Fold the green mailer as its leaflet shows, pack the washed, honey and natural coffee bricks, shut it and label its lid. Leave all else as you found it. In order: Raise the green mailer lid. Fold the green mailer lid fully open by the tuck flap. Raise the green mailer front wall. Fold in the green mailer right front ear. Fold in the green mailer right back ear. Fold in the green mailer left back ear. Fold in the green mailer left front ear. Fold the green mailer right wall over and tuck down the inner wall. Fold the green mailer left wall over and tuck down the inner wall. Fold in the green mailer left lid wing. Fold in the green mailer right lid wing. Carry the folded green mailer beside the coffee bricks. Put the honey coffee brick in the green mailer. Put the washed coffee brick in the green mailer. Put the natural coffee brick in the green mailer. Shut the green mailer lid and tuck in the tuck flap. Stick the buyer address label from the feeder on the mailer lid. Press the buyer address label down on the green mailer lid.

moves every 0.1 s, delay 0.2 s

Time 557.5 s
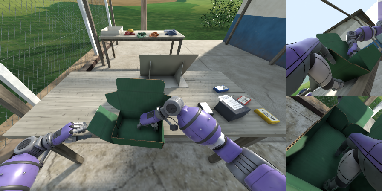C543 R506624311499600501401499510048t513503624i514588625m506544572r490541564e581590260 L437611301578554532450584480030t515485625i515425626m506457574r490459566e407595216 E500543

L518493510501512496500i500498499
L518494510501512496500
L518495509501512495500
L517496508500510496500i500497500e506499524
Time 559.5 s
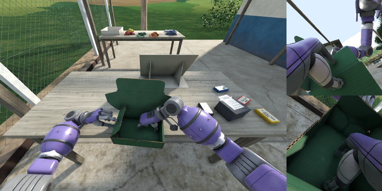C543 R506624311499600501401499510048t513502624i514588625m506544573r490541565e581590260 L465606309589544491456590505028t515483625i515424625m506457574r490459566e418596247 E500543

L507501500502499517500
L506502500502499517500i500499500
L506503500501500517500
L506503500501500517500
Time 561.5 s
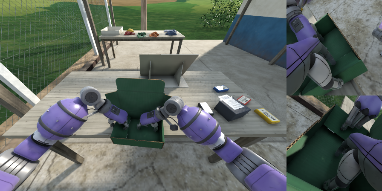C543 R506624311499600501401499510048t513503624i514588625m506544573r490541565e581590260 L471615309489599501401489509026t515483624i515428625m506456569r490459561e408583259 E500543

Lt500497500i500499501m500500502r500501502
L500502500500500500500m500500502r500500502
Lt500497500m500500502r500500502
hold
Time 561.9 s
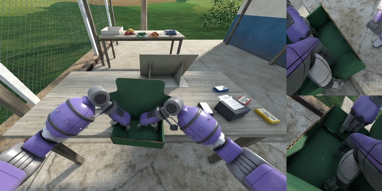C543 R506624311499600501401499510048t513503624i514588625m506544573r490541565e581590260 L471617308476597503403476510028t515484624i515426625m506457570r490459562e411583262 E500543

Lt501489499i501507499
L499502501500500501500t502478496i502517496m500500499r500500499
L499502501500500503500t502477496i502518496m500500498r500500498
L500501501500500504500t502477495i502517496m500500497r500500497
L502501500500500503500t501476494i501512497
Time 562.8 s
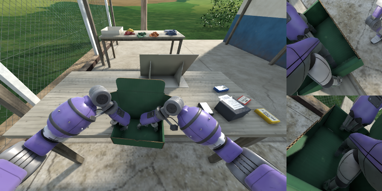C543 R506624311499600501401499510048t513502624i514588625m506544573r490541565e582590260 L469617309470595504405469509012t515476624i517441623m506456568r490459560e411582263 E500543

Lt503473491i502512496m500500499
L501501500t503473490i502513495
L501501501t503472490i502515495m500500499
L500502501t503471490i502516494r500500499
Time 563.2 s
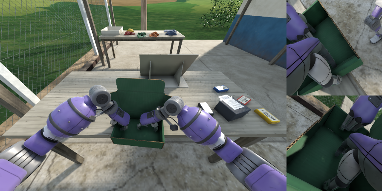C543 R506624311499600501401499510048t513502624i514588625m506544573r490541565e581590260 L469617309470595504405470509011t515474624i516440623m506456567r490458559e411582263 E500543

Lt503471489i503517493m500500499
L499502501t504470488i503518492r500499499
Lt504469488i503519492m500500499
L499502501t504469487i504521491
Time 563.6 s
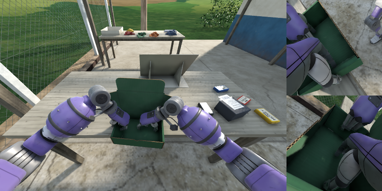C543 R506624311499600501401499510048t513503624i514588625m506544573r490541565e581590260 L469617309470595503405470510011t515473624i516439623m506456566r490458558e410582263 E500543

L498502501
Lt504467486i504523490r500500499
L498502499499500502500i500525489m500499499
Lt501467485i498526488
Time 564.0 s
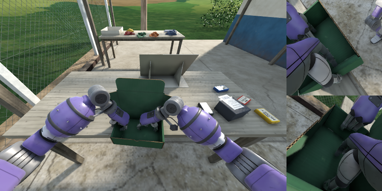C543 R506624311499600501401499510048t513503624i514588625m506544573r490541565e581590260 L468617309471596504405471509010t518472623i521438624m506456565r490458558e410582263 E500543

Lt502466485i499527488
L499502502
Lt506462482i505527487m500500499r500499499
Lt505462481
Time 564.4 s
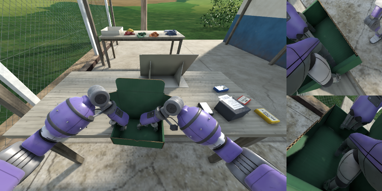C543 R506624311499600501401499510048t513502624i514588625m506544573r490541565e581590260 L467617309470595503405469509005t515469622i517443622m507455564r490458557e410582263 E500543

Lt505462480
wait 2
L500500501499501493500
L497498501498501486500
L497497501498500482500
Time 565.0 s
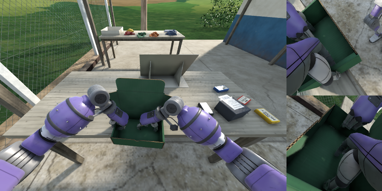C543 R506624311499600501401499510048t513502624i514588625m506544573r490541565e581590260 L467617309469595503405469509000t516466622i517447622m507455563r490457556e410581263 E500543

L498497501498500481500i505525486
L498498501498500481500
L498500501498500481500
L498504501499499486500
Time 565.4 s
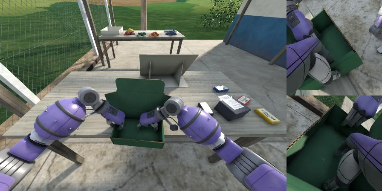C543 R506624311499600501400499510048t513503624i514588625m506544573r490541565e581590260 L466616309491600501401491510000t516465622i517447622m506453562r490457556e405582257 E500543

L499508501499499491500
L499512501i504522487m500502500
L500515501t504463481i505525484
R501511498 L500516501
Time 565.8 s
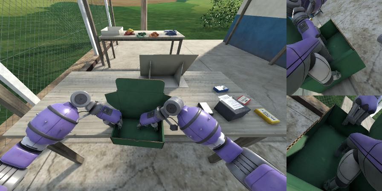C543 R506624311499600501401499510048t513503624i514588625m506544573r490541565e581590261 L467616309510599500401510510001t516466623i517449622m506453563r490457556e404584253 E500543

L499517501
hold
hold
Lt503465484i504523486m500502500
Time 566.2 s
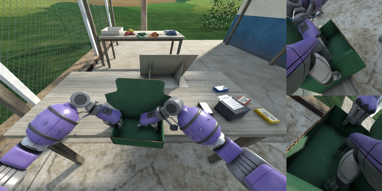C543 R506624311499600501401499510048t512503624i514589625m506544573r490541565e581590261 L467616310511599501401511510001t516467623i518449622m506453563r490457556e404584253 E500543

Lt501484495i502511495m500501500
L500517501t500501500i500499500m500500501
hold
Lt500500499i499497500
Lt500499499i499497500m500500502
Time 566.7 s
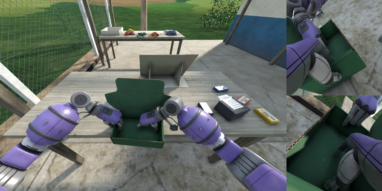C543 R506624311499600501400499510048t512503624i514589625m506544573r490541565e581590261 L467616309511599501401511510005t516471624i518449622m506453561r490457556e404584253 E500543

Lt500500499i499496501r500501501
L497513501m500500504
Li500499501
L497512500t500498500m499499505
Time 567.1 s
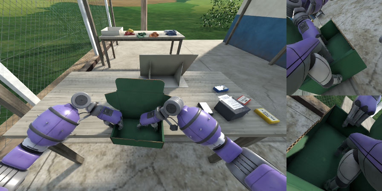C543 R506624311499600501400499510048t512503624i514589625m506544573r490541565e581590261 L467617309512599501401512510009t516473623i517445622m507453561r490457556e404585252 E500543

hold
L498512501t500497500m499499506
L499512501t500497499m500500505
L499509501m500500506
L498503500t501496499
L498501500t501496498
L499502501t501496498m500499506
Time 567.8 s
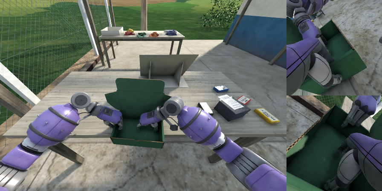C543 R506624311499600501400499510048t513503624i514589625m506544573r490541565e581590261 L467617309512599501401512510009t516473623i517445623m506453562r490458557e404585252 E500543

L500506501t501496498
L501511501
L501513500m500500504
L501514500t500496499
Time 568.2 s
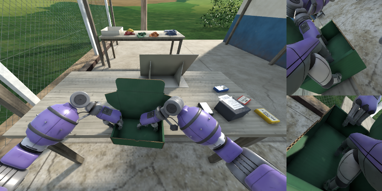C543 R506624311499600501400499510048t513503624i514589625m506544573r490541565e581590260 L467616309513599500401513510006t517470621i517445623m506453564r490458557e404584252 E500543

L500514500
L500514500t500495499
Lt500494499
hold
Lt500496499i500496500m499501507r500500501
R501508498t502499501i501503501 L499509500t499502501i499487502m499501509r500501505
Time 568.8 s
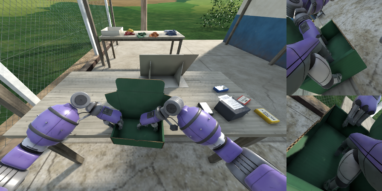C543 R506624311499600501400499510048t513503624i514589625m506544573r490541565e581590261 L467616309513599501401513510007t517471622i517445623m507453563r490458557e404585252 E500543

R500504498t502492501i501510500m500500501r500500501 L499503500498500502500t498509502i498480502m499503513r500501505
R499499499t502486500i501515499 L499496500498500503500t498518503i498476502m500501514r500501506
R498495500501500500500t503485499i501515498m500500501 L499491500498500503500t499523502i499477501m500502516r500501505
R496492501504500500500t501490498 L499485500499500503500t499523501i499479501m500498513
R494494501506500499500t500496499 L498478500500500503500t500521500i500482500m500500505
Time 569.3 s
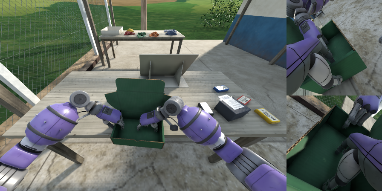C543 R506624310500600500400500510059t514496625i515598625m506544574r490541565e581590260 L467615309511599500401511509022t516479624i516426625m506456571r490459562e404584252 E500543

R493496501507500499500t500499500 L495474501t500519498i500483498m500501496
R493499501508500499500 L490474502499499500500m500501492
R493501500508500499500 L480478505498497496500m500501494
R493501500509500500500 L470484507498495491500m500500497
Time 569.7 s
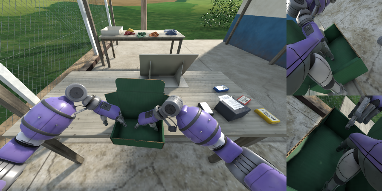C543 R503621311501600508400500510072t515487623i515605624m506544574r490541566e581590260 L466606309507600500401507509064t515507625i515400625m506456581r490460566e402580255 E500543

R493500501509500500500 L465490508497495488500
R493500501508500499500 L462492509497494488500
R492501502506500499500 L464492510497494488500
R492501502 L463492510498494488500
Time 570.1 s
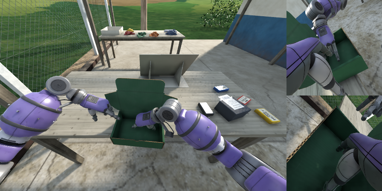C543 R501621311502598520400500510071t515488623i515605624m506544574r490541566e581591259 L455598312518598497402518503072t515512623i515395624m506457575r490460566e398577252 E500543

R491501503 L466493511498495488500
R491501504 L468495513497495488500
R491502503 L477501519496496489500
R491501503 L486507526495497489500
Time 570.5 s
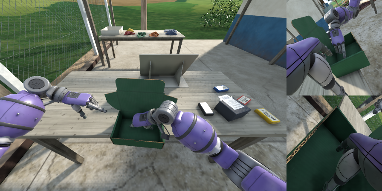C543 R497621313502597526400500510071t515488623i515605624m506544574r490541566e578592259 L440594316536593496407536494072t515512623i515395624m506457575r490460566e394575250 E500543

R490501503 L495511530495499489500
R491502504 L501513529496500491500
R491502503 L505513526497501494500
R491501503 L508512522498501496500
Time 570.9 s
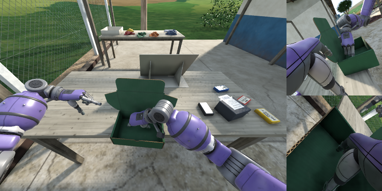C543 R493621314503597525400500510071t515488623i515605624m506544574r490541566e574592261 L434596326552585492415551487072t515512623i515395624m506457575r490460566e400575259 E500543

R493500502 L506508515499501497500
L503504506
hold
hold
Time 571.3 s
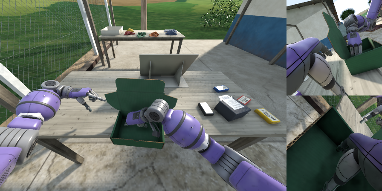C543 R490622315502597525400500510071t515488623i515605624m506544574r490541566e571593262 L437600335559580489419558487072t515512623i515395624m506457575r490460566e409571272 E500543

R501505500 L507502499
R502510500 L514503499
R503512499 L518503498
R502511499 L517503496
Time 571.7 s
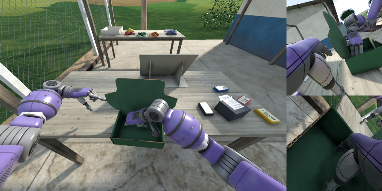C543 R490622315502597526400500510071t515488623i515605624m506544574r490541566e571593262 L438601335559580489419558487072t515512623i515395624m506457575r490460566e409571272 E500543

R501507499 L511503488501499500500
L505503479503498501500
L501502474505497501500e480516461
Rt502501501 L502500473505496500500i500499500
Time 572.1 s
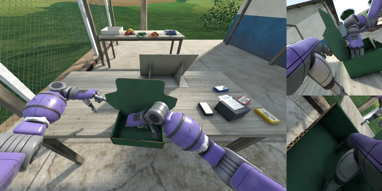C543 R490625315502597526400500510072t514487623i514605624m506544574r490541566e571594261 L444602333559580489419557487072t515512623i515395624m506457575r490460566e409576267 E500543

Rt503501501i502501500 L505498473505495502500i501499500
L508495476505495504500
L511489479504495506500i503498500
Rt503501501 L514485482503495508500
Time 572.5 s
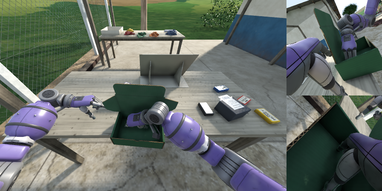C543 R490625315502597526400500510072t514487623i514605624m506544574r490541566e572594261 L446602322557582499418556485072t515513623i513396624m506457575r490460566e401582250 E500543

L517482485502494509500i504497499
Rt504502501 L519483489502493509500i503496499
L521485492501491508500i503495498
Ri502500500 L522488496500488506500i502493498
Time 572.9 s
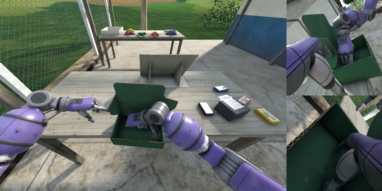C543 R490625315502597526400500510072t514487623i515606624m506544574r490541566e572594261 L450597314546588507414547480071t515513623i515397625m506457575r490460566e395582239 E500543

L523490500499486504500
L524490503498485503500i501493497
Rt504502501 L523492506498486503500
L522493508498485503500i500494498
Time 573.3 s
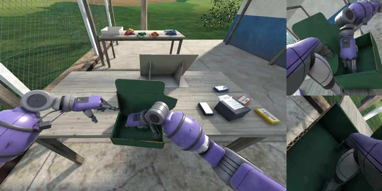C543 R490625315502597526400500510072t514488623i515606623m506544574r490541566e572594261 L459592312535593514414538465071t515513623i517396625m506457575r490460566e392579236 E500543

L521494510498485503500i499493497
Rt505502501 L519495513498486503500
Ri502499501 L514499518499491502500i499495498
L511501521
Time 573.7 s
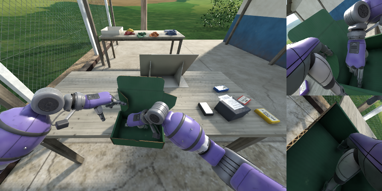C543 R490625315502597526400500510072t514488623i515607623m506544574r490541566e572594261 L468588315527595518422533446073t515513623i517394624m506457575r490460566e395580241 E500543

Ri502498501 L506502515500499500500i499498499
hold
Li498500500
hold
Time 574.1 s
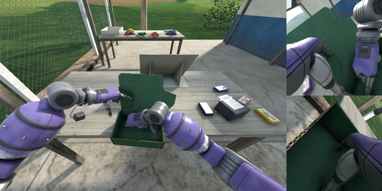C543 R490625315502597526400500510072t515488623i516606624m506544574r490541566e571594261 L473588322524595519426531440074t515513623i516391623m506457575r490460566e400582249 E500543

Li499502500
Ri501498501 Li499502501
Rt505502501 Li499502501
hold
Ri501498500 Li499502500
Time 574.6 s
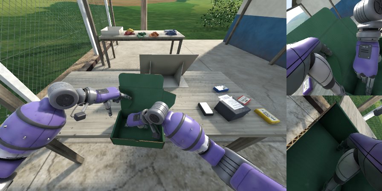C543 R490625315502596526400500510072t515488623i516606623m506544574r490541566e571594261 L473588322524595520426531440073t515513623i515393623m506457575r490460566e400582249 E500543

Ri501498500
Ri501498500
hold
Li499495498
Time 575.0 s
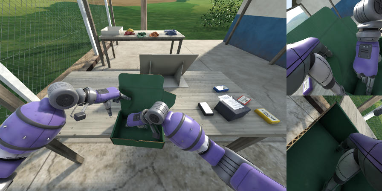C543 R490625315502596526400500510071t515487623i515605624m506544574r490541566e571594261 L473588322524595520426531440071t515513623i515398625m506457575r490460566e400582249 E500543

Rt505503501 Li499494498
Ri501501500 Li499493497
Li500492497
hold
Ri501500500 Li500493497
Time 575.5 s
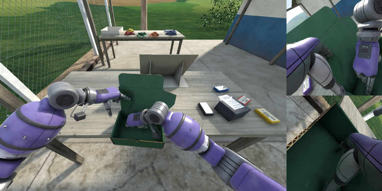C543 R490625315502596526400500510072t515487623i515605624m506544574r490541566e572594261 L473588322524595519426531440071t515513623i515397625m506457575r490460566e400582249 E500543

Rt505504501 L500500499i500493497
L496500490
L493500479i500493497
Rt505504502 L491500472
R501504499 L492501472
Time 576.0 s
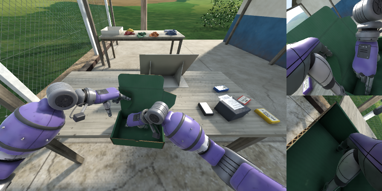C543 R490625315503597526400500510072t515487623i515605624m506544574r490541566e571593261 L472588320524595519426531440072t515513623i515394624m506457575r490460566e399582247 E500543

R503493498 L494502480499502501500i500496498
R505479496 L495504487498503502500
R508466495497501501500t501501500i500502499 L496504491498504503500i500497499
R512459492493500501500t497498499 L496504491498504503500
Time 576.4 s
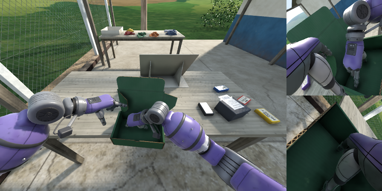C543 R491624315503597526400500510069t518489624i516604624m506544574r490541566e572593261 L469589310523595519426530440073t515513623i515393623m506457575r490460566e393579237 E500543

R519456491490500502500t496497499i499503499 L496504491498504502500i500499499
R526456490488501503500 L496504491498504502500i500502501
R536465489490503506500 L496504490498504503500i500503501
R545475489493504509500t499500500 L496504490498504503500i500502501
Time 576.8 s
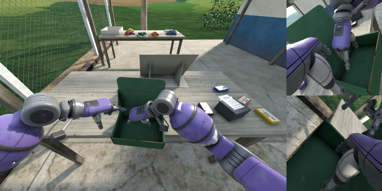C543 R496608311501598518401499510069t517489623i516603625m506544574r490541566e576588265 L467590305521597516421526444074t515513623i515391622m506457575r490460566e390576235 E500543

R552481488496505511500 L496503490498504503500
R552485488497505512500 L496503491498504503500
R553487488498505512500 L496504491498504503500
R552488490498505512500 L500505492498504503500
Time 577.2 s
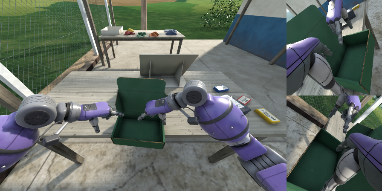C543 R513595306490599508402489516071t515488623i515606624m506544574r490541566e591584258 L465592301518598512417521448073t515513623i515394623m506457575r490460566e388574234 E500543

R550494495498504511500e527490458 L519507499501504506500
R545502502498503509500 L540508507505504509500
R543506506498502509500 L550509512506504511500
R543506507498502509500 L552510512507504512500
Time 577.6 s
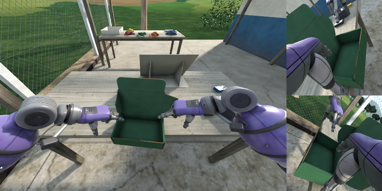C543 R534591302473596507407472523071t515488623i515606624m506544574r490541566e607580240 L467594299513599510413516453073t515513623i515394624m506457575r490460566e389574236 E500543

R541506509498502509500 L551511511507504511500
R537508514497502510500 L549514510507504510500
R526511523497501512500 L538523511505503508500
R516513530497501512500 L526532511503502505500
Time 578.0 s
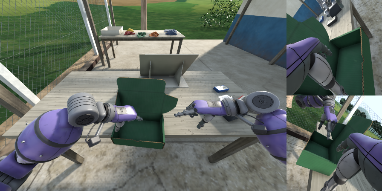C543 R552593305460591505412460527071t515488623i515606624m506544574r490541566e610579231 L488599304497598519409505459072t515513623i515394624m506457575r490460566e408585256 E500543

R506514530498500510500 L515539510
R500513527498499507500 L508541508
R493511522499499505500 L505536506
R488510517499499503500 L504531505
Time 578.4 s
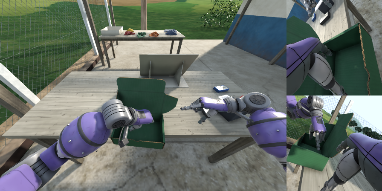C543 R559597316444583502421446529071t515488623i515606624m506544574r490541566e604583239 L500611308489597524407499463072t515513623i515394624m506457575r490460566e420591260 E500543

R483508510500500501500 L502524503
R482505503 L500517501
R485503490502502499500 L499509499
R490502480503503499500 L499506499
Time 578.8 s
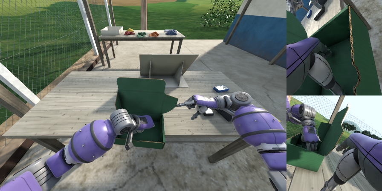C543 R555601323440580500424442529071t515488623i515606624m506544574r490541566e599585247 L502624311490597524407499462072t515513623i515394624m506457575r490460566e422594256 E500543

R494502474504503499500 Lt501498501
R493501474505503498500 Lt502498501i502501501
R490498476505504496500
R487495478504505495500 Lt503497501
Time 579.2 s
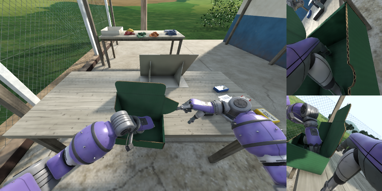C543 R550603316441581505424442529071t515488623i514606624m506544574r490541566e600588238 L502625311490596525407500463074t513514622i514394623m506457575r490460566e422594255 E500543

R485490481502506493500i503501500
R482485485501506491500 Li502500500
R481482489500506490500 Lt504496502i503500500
R479482492500507490500
